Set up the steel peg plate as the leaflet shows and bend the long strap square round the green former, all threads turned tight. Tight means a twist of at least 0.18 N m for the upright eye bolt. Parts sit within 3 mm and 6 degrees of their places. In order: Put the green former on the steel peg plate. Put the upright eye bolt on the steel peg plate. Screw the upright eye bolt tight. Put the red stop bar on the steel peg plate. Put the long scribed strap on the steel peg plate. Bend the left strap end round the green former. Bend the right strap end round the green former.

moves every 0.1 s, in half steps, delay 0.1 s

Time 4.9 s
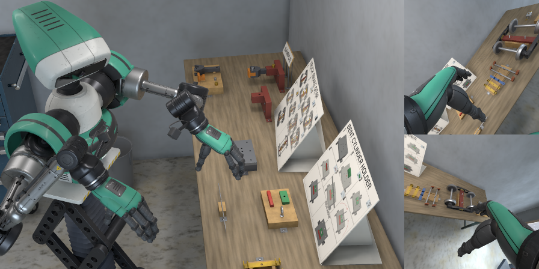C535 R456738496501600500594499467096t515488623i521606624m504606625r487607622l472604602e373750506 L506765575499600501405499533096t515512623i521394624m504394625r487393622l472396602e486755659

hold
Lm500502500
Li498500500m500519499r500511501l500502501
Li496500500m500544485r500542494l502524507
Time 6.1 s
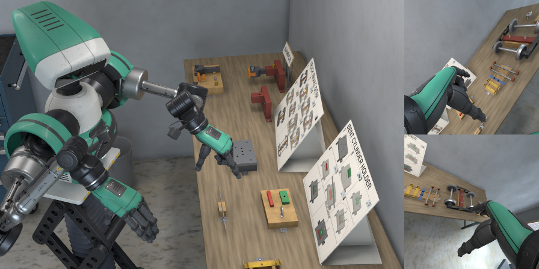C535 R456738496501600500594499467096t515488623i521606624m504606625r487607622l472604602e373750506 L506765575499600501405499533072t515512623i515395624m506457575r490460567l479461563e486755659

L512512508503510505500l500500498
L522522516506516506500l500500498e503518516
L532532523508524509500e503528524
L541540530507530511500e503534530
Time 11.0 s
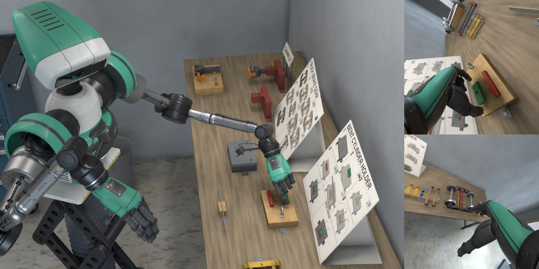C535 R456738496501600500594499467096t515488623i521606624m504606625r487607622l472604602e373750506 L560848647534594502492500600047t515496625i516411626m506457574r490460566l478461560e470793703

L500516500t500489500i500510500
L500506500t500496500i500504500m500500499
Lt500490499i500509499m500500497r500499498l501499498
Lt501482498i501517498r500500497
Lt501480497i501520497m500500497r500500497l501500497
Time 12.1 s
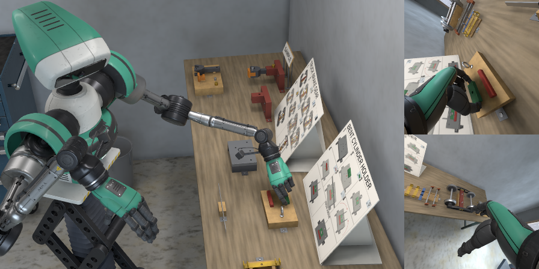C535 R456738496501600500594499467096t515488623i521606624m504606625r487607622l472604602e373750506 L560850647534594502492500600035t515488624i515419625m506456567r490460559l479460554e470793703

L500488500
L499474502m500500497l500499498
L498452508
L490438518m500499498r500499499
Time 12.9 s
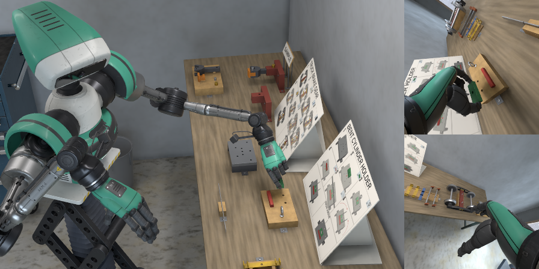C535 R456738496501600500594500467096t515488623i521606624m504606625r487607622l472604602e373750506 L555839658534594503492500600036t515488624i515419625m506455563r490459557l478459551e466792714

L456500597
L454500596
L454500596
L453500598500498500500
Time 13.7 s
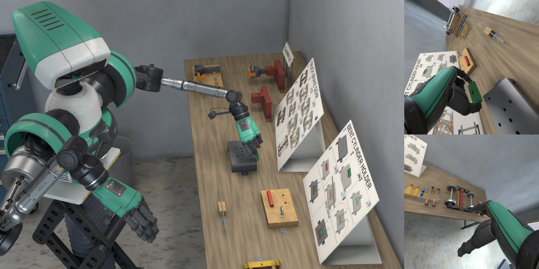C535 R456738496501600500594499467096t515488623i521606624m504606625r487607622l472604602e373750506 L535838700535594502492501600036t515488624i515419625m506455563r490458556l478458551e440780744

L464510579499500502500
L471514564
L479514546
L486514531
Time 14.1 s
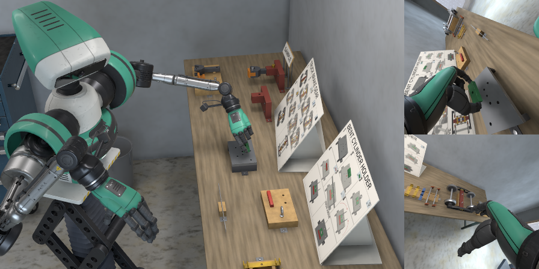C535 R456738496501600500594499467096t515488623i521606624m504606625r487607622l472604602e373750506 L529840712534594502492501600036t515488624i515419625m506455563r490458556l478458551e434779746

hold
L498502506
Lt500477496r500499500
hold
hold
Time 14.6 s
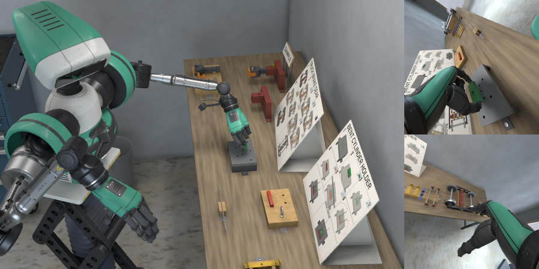C535 R456738496501600500594499467096t515488623i521606624m504606625r487607622l472604602e373750506 L528842715534594502492501600036t515488624i515419625m506455563r490458556l478458551e432780747

L498500499500502500500
L495502496501504503500
L495506496501504504500
L499508497
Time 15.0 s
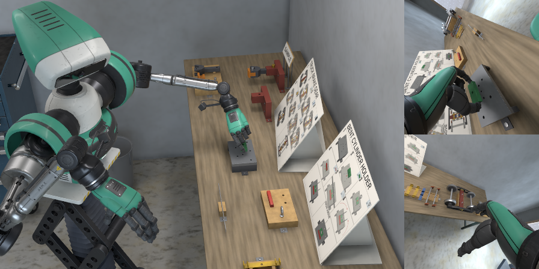C535 R456738496501600500594499467096t515488623i521606624m504606625r487607622l472604602e373750506 L527842714533594502493500600036t514488624i515419625m506455563r490457556l478458551e433780747

L500510500
L498510499
L500510500
L500508500
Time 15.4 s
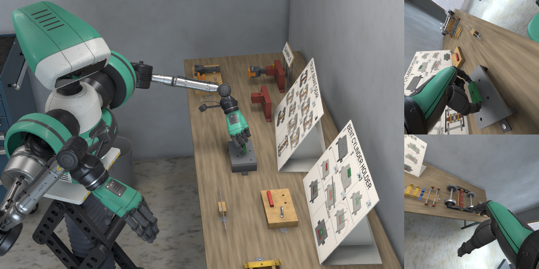C535 R456738496501600500594499467096t515488623i521606624m504606625r487607622l472604602e373750506 L527845714532595501494501600036t514488624i515419625m506455563r490457556l478458551e433781746

L500510500
L500510500
L500510500
L500510500
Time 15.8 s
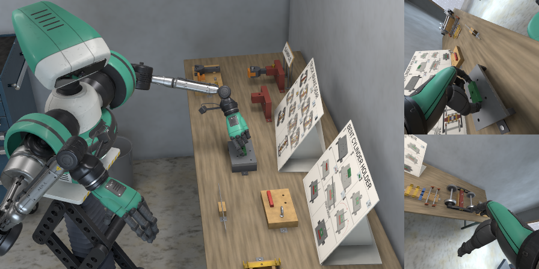C535 R456738496501600500594499467096t515488623i521606624m504606625r487607622l472604602e373750506 L527846714532595501494501600036t515488624i515419625m506455563r490457556l478458551e433781745

L500512500
L502500501
hold
hold
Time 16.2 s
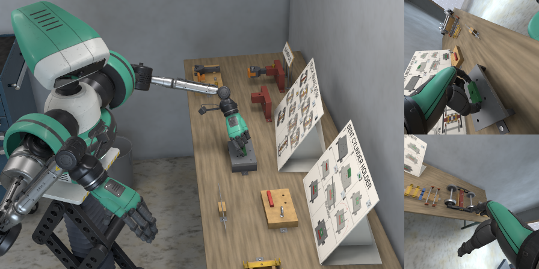C535 R455738496501600500594499467096t515488623i521606624m504606625r487607622l472604602e373749506 L527847714533595502494500600036t514488624i515419625m506455563r490457556l478458551e433782745

hold
L500500500
hold
Lt500480497i502519497
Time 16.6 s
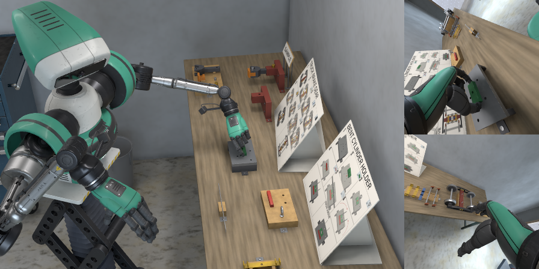C535 R456738496501600500594499467096t515488623i521606624m504606625r487607622l472604602e373750506 L527847714532595502494501600036t515488624i515419625m506455563r490457556l478458551e433781745

Lt500492500i501508500
Lt500501500i500499500
L502498501t500501500
L502496501t500501500i500498500
L500486500t500502500i500498500
L501474498t500504500i500496500m500500501
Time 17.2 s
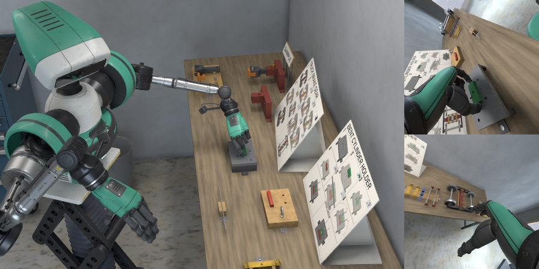C535 R456738496501600500594499467096t515488623i521606624m504606625r487607622l472604602e373750506 L527845714532595501494501600040t515491624i515416625m506455563r490457556l478458551e433781746

L501460490500498500500t500507500i500493500m500501505r500502504l500501501
L506448481497494501500t500497500i500502500m500501511r500503510l501503509
L512458464497482503500t500490500i500510500
L517474449494470504500t500487500
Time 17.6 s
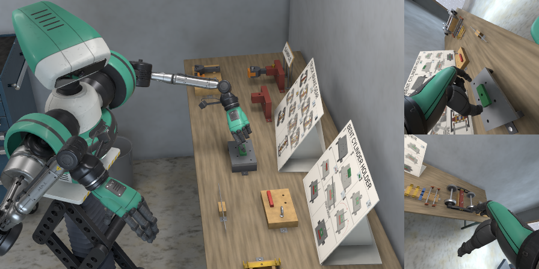C535 R456738496501600500594499467096t515488623i521606624m504606625r487607622l472604602e373750506 L529837710531595502488501599039t515491624i515417625m506457572r490460564l479461558e433778747

L521488435492464506500t500488500i500512500
L522492432492462506500t500491500i500512500e521488501
L525496430494462506500t500492500i500505500
L523496430492460504500t500497500i500505500
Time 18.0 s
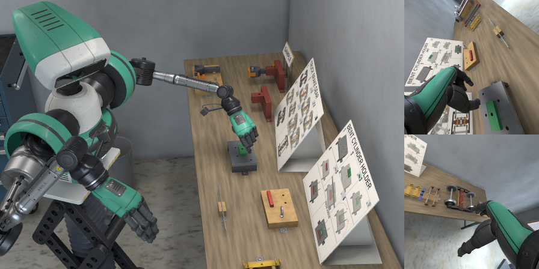C535 R456738496501600500594499467096t515488623i521606624m504606625r487607622l472604602e373750506 L533835697526596506462504593020t515478624i515430626m506456574r490460566l479461560e437776747

L524496428492460504500t500497500
L523496430492462506500t500501500i500502500
L525496430492462506500t501493499i501508498m500500499r500500499l500500499
L524496428492462506500t500498500i500501500m500500501r500499500l500499500
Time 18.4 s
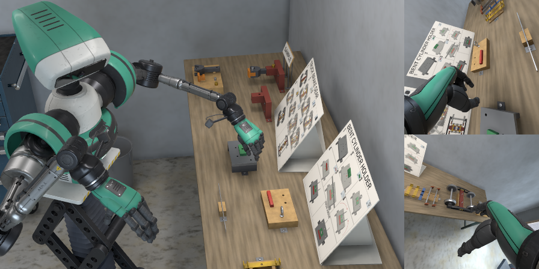C535 R456738496501600500594499467096t515488623i521606624m504606625r487607622l472604602e373750506 L537835685521598507441506581017t515476624i515432626m506456574r490460566l479461560e442778744

L524496428492460504500t500493499i500507499m500500499r500500499l500500499
L523496430494460504500t499501501i499497501m500500501r500500501l500500501
L523496430494462506500
L525496430494462506500
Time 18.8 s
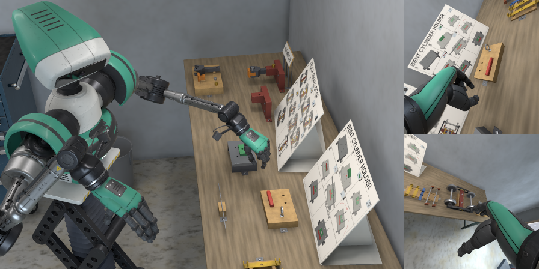C535 R456738496501600500594499467096t515488623i521606624m504606625r487607622l472604602e373750506 L542834670515599508421507561011t515472624i515436625m506456574r490460566l478461560e448789734

L525496430492460504500t500501500l501500500
L525496430492460504500
L522496432494462506500
L522496432494462506500
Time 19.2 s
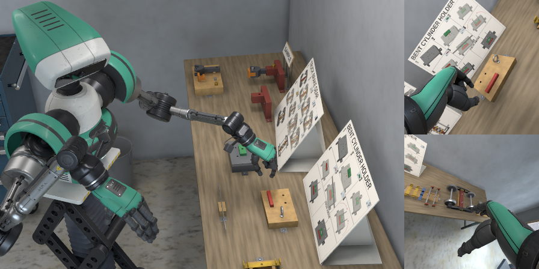C535 R456738496501600500594499467096t515488623i521606624m504606625r487607622l472604602e373750506 L547834654508600506406505533014t515474625i515433626m506456575r490460566l479461560e456800713

L523496430494462504500
L523496430494462504500
L522498433494462506500
L520500437494462506500
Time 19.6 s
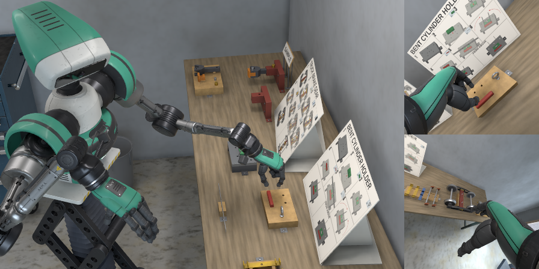C535 R456738496501600500594499467096t515488623i521606624m504606625r487607622l472604602e373750506 L551833642503600503401503510014t515474625i515433626m506456575r490460566l479461560e461802700

L520504437495472503500
L520508437497482501500
L517512449
L512510462
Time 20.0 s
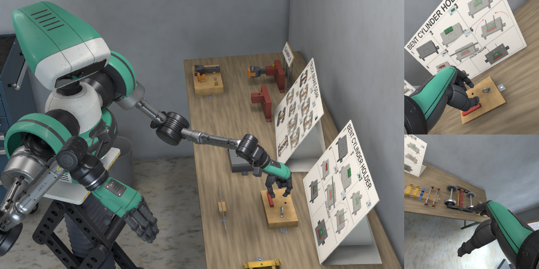C535 R456738496501600500594499467096t515488623i521606624m504606625r487607622l472604602e373750506 L556835628500600500400500491014t515474625i515433626m506456575r490460566l479461560e467799681

L507506479
hold
hold
L499500502
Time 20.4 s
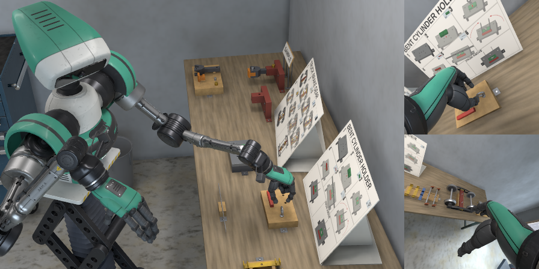C535 R456738496501600500594499467096t515488623i521606624m504606625r487607622l472604602e373750506 L557836625500600500400500491014t515474625i515433626m506456575r490460566l479461560e468798678

hold
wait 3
L499500502
L499500504
hold
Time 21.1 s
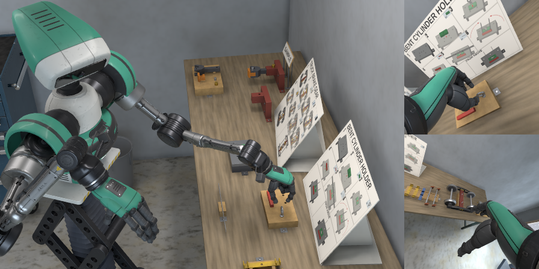C535 R456738496501600500594499467096t515488623i521606624m504606625r487607622l472604602e373750506 L557836626500600500400500491014t515474625i515433626m506456575r490460566l479461560e468799679

hold
hold
L500510500
L501522498
L501536498
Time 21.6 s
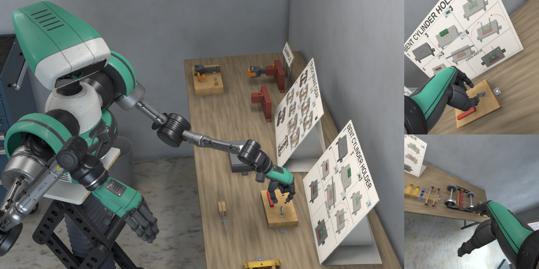C535 R456738496501600500594499467096t515488623i521606624m504606625r487607622l472604602e373750506 L557837626500600500400500491014t515474625i515433626m506456575r490460566l479461560e468799679

L500540500t500496500i500504500
L500538500t500494500i500506500
L500528500t500494500
L500514500t500495500i501506500
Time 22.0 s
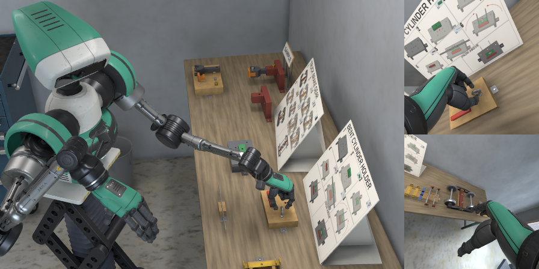C535 R456738496501600500594499467096t515488623i521606624m504606625r487607622l472604602e373750506 L557845626500600500400500491008t515470625i515437626m506456575r490460566l479461560e467800678

L500504500t500495500i501506500
Lt500495500i501506500
Lt500495500i501506500
Lt500495500i501506500
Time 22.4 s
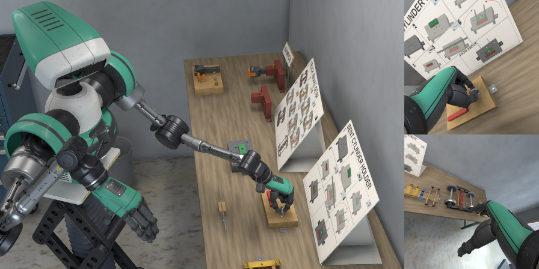C535 R456738496501600500594499467096t515488623i521606624m504606625r487607622l472604602e373750506 L557846626500600500400500491000t515464625i516444626m506456575r490460566l479461560e466800678

Lt500495500
hold
Lt500494498i500507498m500500499r500500499l500500499
Lt501490496i502511496m500500497r500500497l500500497
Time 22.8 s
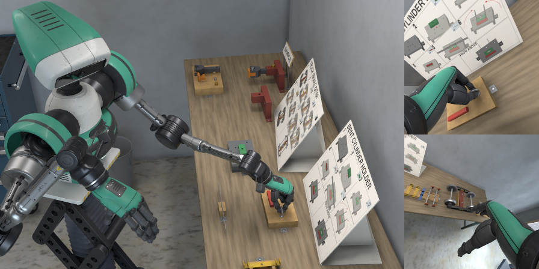C535 R456738496501600500594499467096t515488623i521606624m504606625r487607622l472604602e373750506 L557846626500600500400500491000t515460625i517447626m506456575r490460566l479461560e466800678

Li502511496l501500497
Lm500500497r500500497
Lm500500497r500500497l501499497
L500498500m500500497
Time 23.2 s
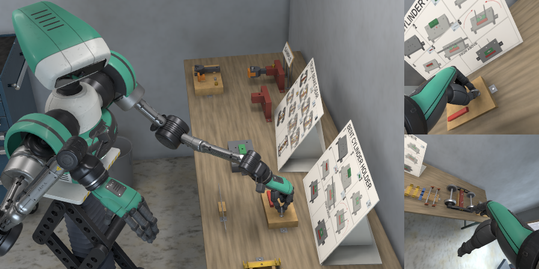C535 R456738496501600500594499467096t515488623i521606624m504606625r487607622l472604602e373750506 L557846626500600500400500491000t515459624i518450625m506456572r490460563l479461557e466800678

L500488500m500500497r500500497
L500472500m500500497r500500497l500500498
L499446502m500500497l500500498
L498428506m500500497r500499497l500500498
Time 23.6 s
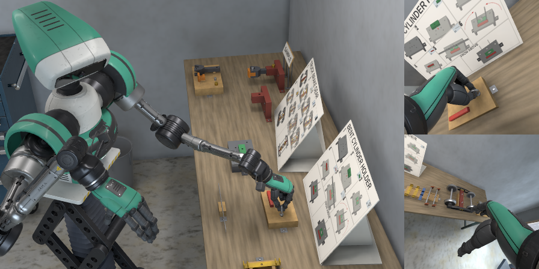C535 R456738496501600500594500467096t515488623i521606624m504606625r487607622l472604602e373750506 L557844625500600500400500491000t515459624i518450625m506456568r490460560l479460554e467800678

L491426527500492500500m500500497l500499498
L483442553499484502500
L474468580499474502500m500499498r500499499
L468488597499470502500l500499499
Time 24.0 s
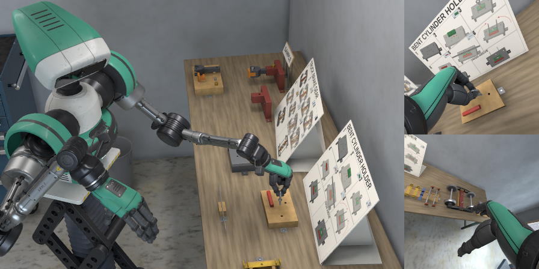C535 R456738496501600500594500467096t515488623i521606624m504606625r487607622l472604602e373750506 L555829632500600500401500484000t515459624i518450625m506456564r490459557l479459552e466801684

L466500605500466500500r500499499e469520562
L465502606502466501500r499499499
L465502606501466503500r499499499
L465502606501466503500r499498499
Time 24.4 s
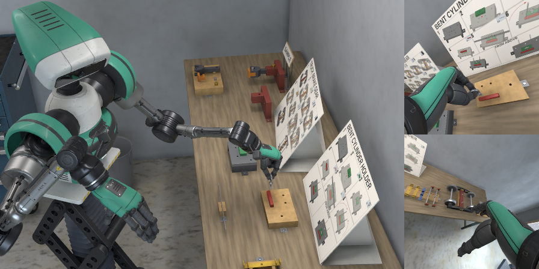C535 R456738496501600500594499467096t515488623i521606624m504606625r487607622l472604602e373749506 L548828653501600500408501462000t515459624i518450625m506455563r490458556l478458551e459805696

L464502604501466503500
L464502604501466503500
L465502606500464500500
L465502606500464500500
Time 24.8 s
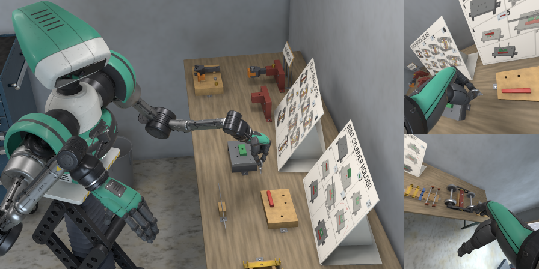C535 R456738496501600500594500467096t515488623i521606624m504606625r487607622l472604602e373749506 L541828672500600500417500444000t515459624i518450625m506455563r489457556l478458551e453806703

L465502606501466503500
L466502605501466503500e465498541
L466504603502466501500
L468504599502468501500
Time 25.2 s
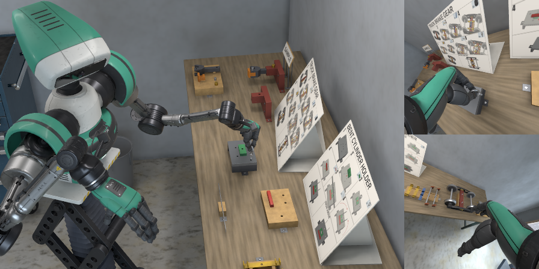C535 R456738496501600500594500467096t515488623i521606624m504606625r487607622l472604602e373749506 L533828695500600499436500424000t515459624i518449625m506455563r489457556l478458551e443807714

L472508586502476501500
L478512568500486500500
L482514549500494500500
L489512532
